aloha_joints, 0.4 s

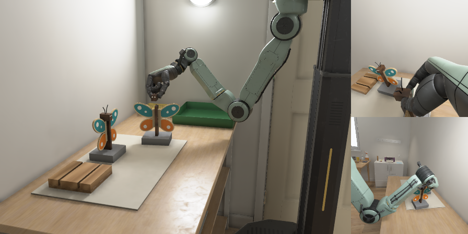R joints 10 19 119 44 -97 27, 609 106 216, -4 72 -69, 100 4 -2, 7, tips 20 37 148, 21 73 150, 8 53 76, -14 51 68. Torso joints 590. Base. Camera 202 1475 521, 22 -94 -27, -97 -23 0
[0.183, 0.336, 2.082, 0.773, -1.701, 0.472, 0.06, 0.020, 0.037, 0.148, 0.021, 0.073, 0.150, 0.008, 0.053, 0.076, -0.014, 0.051, 0.068, 0.590, 0.000, 0.000, 0.000]

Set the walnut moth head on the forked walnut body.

[0.193, 0.303, 2.092, 0.777, -1.692, 0.457, 0.00, 0.022, 0.054, 0.143, 0.024, 0.058, 0.145, 0.008, 0.053, 0.076, -0.014, 0.051, 0.068, 0.590, 0.000, 0.000, 0.000]
